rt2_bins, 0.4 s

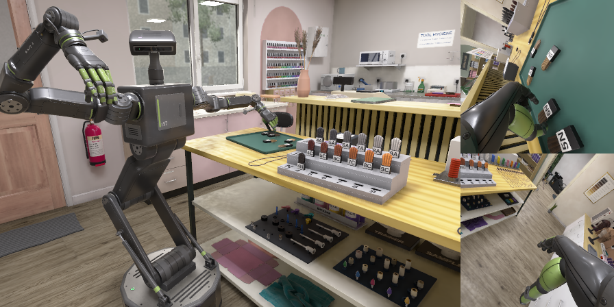R 287 -422 352, 0 0 -100, 100 0 0, 96, tips 15 -12 123, 21 106 124, 4 106 125, -13 107 122, -28 104 102. L 179 762 43, 22 36 -91, -86 50 -1, 27, tips 15 -17 124, 15 -76 125, 7 -44 74, -10 -40 66, -22 -39 59. Base. Camera 1020 -844 421, -57 77 -28, 81 59 -2

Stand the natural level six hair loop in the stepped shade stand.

0 128 128 128 128 128 128 0 128 128 128 128 128 128 128 128 128 128 128 128 128 128 128 130 126 113 128 128 128 182 128 128 128 128 128 128 128 128 128 128 128 128 128 128 128 128 128 128
